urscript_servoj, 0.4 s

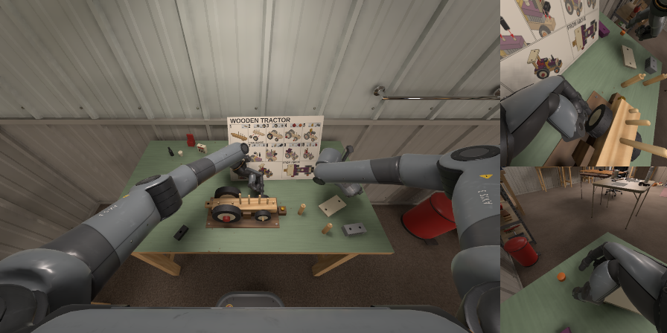R joints 68 56 -108 84 69 -83 -144, 549 -430 887, 40 -41 -82, -85 -50 -16, 21, tips 17 20 124, 26 73 125, 6 44 75, -13 40 67. L joints 56 12 -60 41 101 -68 3, 532 -43 859, -77 -28 -57, -60 62 50, 0, tips 23 -44 81, 23 -47 124, 6 -44 75, -13 -40 67. Torso joints 776. Base. Head 0 50. Camera 127 0 1527, 64 0 -77, 0 -100 0
servoj([1.1852, 0.9712, -1.8777, 1.4693, 1.2110, -1.4457, -2.5112]) # right
rq_move(198) # right
set_thumb([0.017, 0.020, 0.124]) # right
set_index([0.026, 0.073, 0.125]) # right
set_middle([0.006, 0.044, 0.075]) # right
set_ring([-0.013, 0.040, 0.067]) # right
servoj([0.9745, 0.2109, -1.0464, 0.7134, 1.7632, -1.1794, 0.0568]) # left
rq_move(255) # left
set_thumb([0.023, -0.044, 0.081]) # left
set_index([0.023, -0.047, 0.124]) # left
set_middle([0.006, -0.044, 0.075]) # left
set_ring([-0.013, -0.040, 0.067]) # left
set_torso([0.776])
set_base([0.000, 0.000, 0.0000])
set_head([0.0016, 0.8725])

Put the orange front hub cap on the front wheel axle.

servoj([1.1266, 0.9093, -1.9083, 1.2427, 1.1683, -1.3628, -2.6635]) # right
set_index([0.026, 0.072, 0.125]) # right
set_middle([0.006, 0.044, 0.074]) # right
servoj([0.9736, 0.2131, -1.0466, 0.7169, 1.7636, -1.1799, 0.0583]) # left
set_thumb([0.024, -0.044, 0.080]) # left
set_index([0.024, -0.047, 0.124]) # left
set_ring([-0.013, -0.041, 0.067]) # left
set_base([0.000, 0.000, 0.0001])
set_head([0.0016, 0.8736])
